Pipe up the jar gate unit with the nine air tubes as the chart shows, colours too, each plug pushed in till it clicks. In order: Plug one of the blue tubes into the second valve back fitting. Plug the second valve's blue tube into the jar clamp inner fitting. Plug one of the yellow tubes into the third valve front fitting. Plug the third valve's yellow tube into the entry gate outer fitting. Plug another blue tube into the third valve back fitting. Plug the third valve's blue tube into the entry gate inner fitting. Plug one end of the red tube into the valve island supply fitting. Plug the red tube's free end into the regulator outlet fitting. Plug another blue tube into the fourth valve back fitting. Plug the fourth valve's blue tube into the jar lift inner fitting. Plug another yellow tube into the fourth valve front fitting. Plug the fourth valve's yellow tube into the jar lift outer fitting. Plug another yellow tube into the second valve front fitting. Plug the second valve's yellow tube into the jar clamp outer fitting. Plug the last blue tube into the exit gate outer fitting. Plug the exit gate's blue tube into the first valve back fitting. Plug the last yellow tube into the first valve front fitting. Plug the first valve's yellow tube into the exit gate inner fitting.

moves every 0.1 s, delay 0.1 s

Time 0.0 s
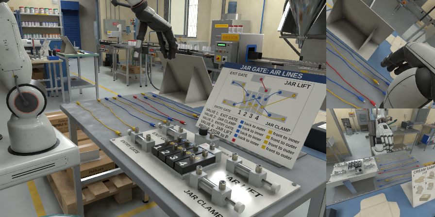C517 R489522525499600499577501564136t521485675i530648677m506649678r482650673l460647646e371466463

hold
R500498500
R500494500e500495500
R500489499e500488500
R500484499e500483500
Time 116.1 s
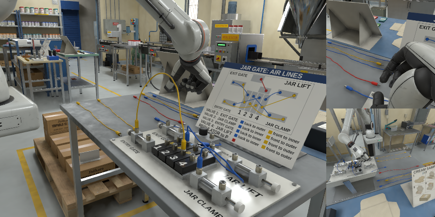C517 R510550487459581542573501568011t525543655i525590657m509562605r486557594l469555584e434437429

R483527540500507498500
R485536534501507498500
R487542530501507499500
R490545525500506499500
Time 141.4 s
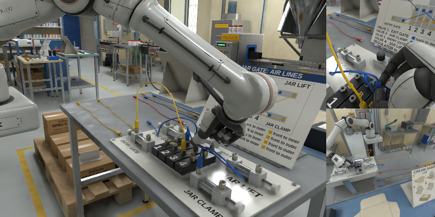C517 R525575428450580532555501584000t525552654i527580657m509564589r486561579l468559572e455477402

R499505500t503522488i504478487
R498508499t503523487i505477486
R498510499
R498510499t503524487
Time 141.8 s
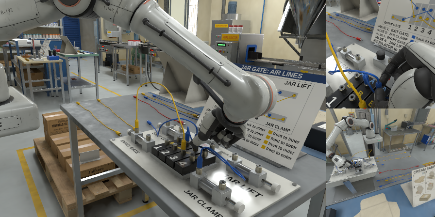C517 R525577428450580532555501584000t525552654i526580657m509564589r486561579l468559572e455478402

R498512499499500500500
R498511499
hold
hold
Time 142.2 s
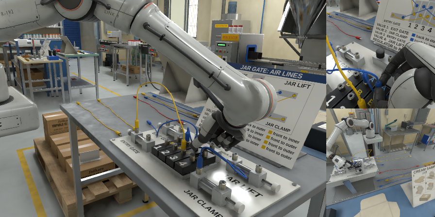C517 R525578428450580532555501583000t526552654i526580656m509564589r486561579l468559572e455480402

hold
R498505500500500500500t501521489i504480488m500500501r500499501l501499501
R498502500t500510494i502492494m500499507r500497504l501498505
R498501501t498496500i499505499m500501510r500496507l501497509
R499499501t498491501i498510500m500499513r500497512l501497509
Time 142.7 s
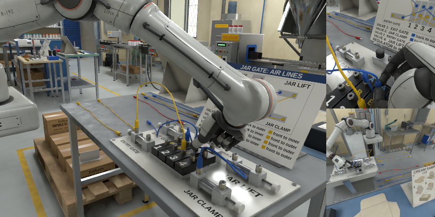C517 R525579428450580532555501583000t527552654i527580656m509563591r486560581l469558574e455479401

R501495500t498490502i498511502m500497507l501499503
R503491498t498492501i499506501m500498506l501500502
R505481496t499495500i500501500m500500503r500500502l501500503
R507471495500501499500t499497500l500500503
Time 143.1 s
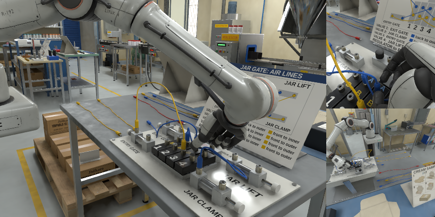C517 R526577428450580532555501583011t525543655i525591657m509561604r486557592l469556581e455479401

R506459495498504496500t499499500l500500502
R501450498496506494500t500502500
R495447505495507493500t501503500
R491451513494508494500
